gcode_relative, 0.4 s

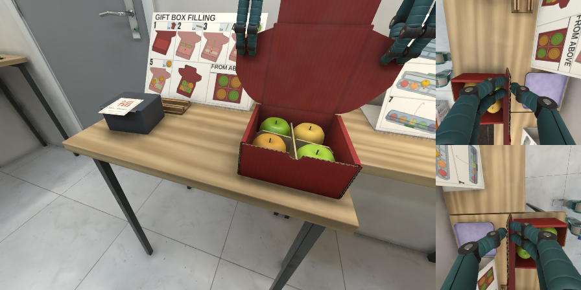R 623 -144 213, 10 -4 -99, -100 -1 -10, 4, tips 0 -11 146, 12 10 147, -12 10 147. L 619 116 210, 7 5 -100, 100 0 7, 3, tips 0 10 146, 12 -11 147, -12 -10 147. Base. Head 20 37. Camera 189 30 273, 75 27 -61, 34 -94 0

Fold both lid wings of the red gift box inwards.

T1 G91 G1 X-2.7 Y0.6 Z0.2 A-0.6 B0.8 C-3.7 S0.0
T1 M100 (thumb) 0.0 4.7 -2.0
T1 M100 (index) 0.0 -3.0 -1.5
T1 M100 (middle) 0.0 -3.7 -1.4
T2 G91 G1 X-3.4 Y-0.9 Z0.2 A0.9 B0.5 C3.8 S0.0
T2 M100 (thumb) 0.0 -4.2 -1.9
T2 M100 (index) 0.0 2.9 -1.5
T2 M100 (middle) 0.0 3.0 -1.5
